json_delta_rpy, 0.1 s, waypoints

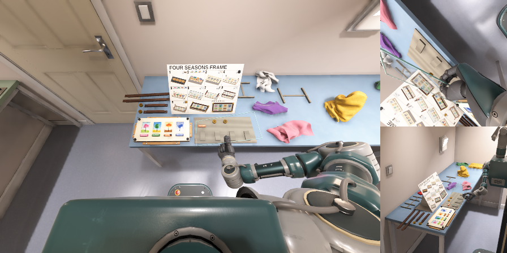R 376 -195 877, 100 3 3, 3 -20 -98, 0, tips 14 46 122, 25 56 124, 8 58 124, -10 43 56, -22 42 51. Base. Head 0 62. Camera 116 -5 1494, 47 0 -88, 0 -100 0

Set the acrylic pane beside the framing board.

{"arm": {"position": {"x": 0.0, "y": 1.0, "z": 0.9}, "rotation": {"roll": 0.2, "pitch": 0.1, "yaw": 0.1}, "thumb": {"thumb_x": 7.1, "thumb_y": 37.2, "thumb_z": -26.1}, "index": {"index_x": -5.8, "index_y": -20.3, "index_z": -10.5}, "middle": {"middle_x": -3.3, "middle_y": -20.0, "middle_z": -10.9}, "ring": {"ring_x": -0.1, "ring_y": 0.2, "ring_z": -0.1}, "little": {"little_x": 0.8, "little_y": -0.9, "little_z": 0.0}}, "base": {"forward": -14.3, "left": -52.7, "turn_left": -0.1}, "head": {"pan": -0.4, "tilt": -0.1}}
